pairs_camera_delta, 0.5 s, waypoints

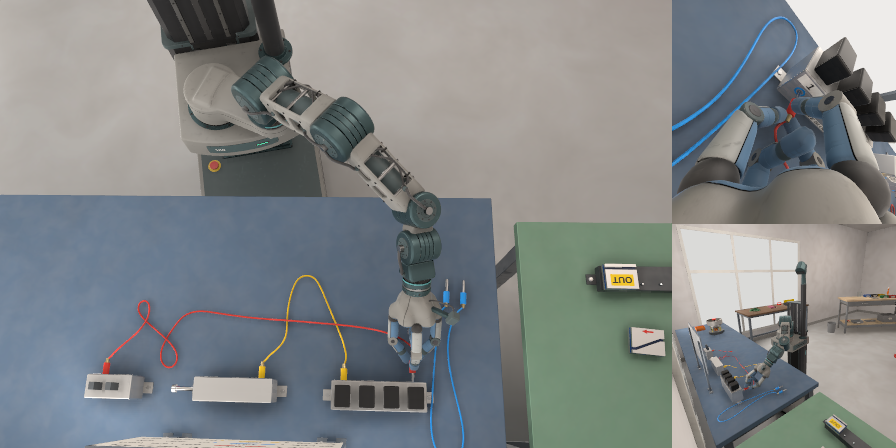R 168 287 1214, 1 93 36, -100 -1 5, 1, tips 0 -8 157, 26 0 158, 0 12 159, 24 0 99. Base. Camera 1292, -5 -30 -95

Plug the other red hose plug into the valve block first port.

position x=-2 y=+14 z=-4 rotation rx=-0.2 ry=+0.0 rz=+0.0 grip=-1 thumb thumb_x=+0 thumb_y=+1 thumb_z=-1 index index_x=+0 index_y=+0 index_z=+0 middle middle_x=+0 middle_y=-5 middle_z=-3 ring ring_x=+0 ring_y=+0 ring_z=+1 | base forward=+0 left=+0 turn_left=+0.0
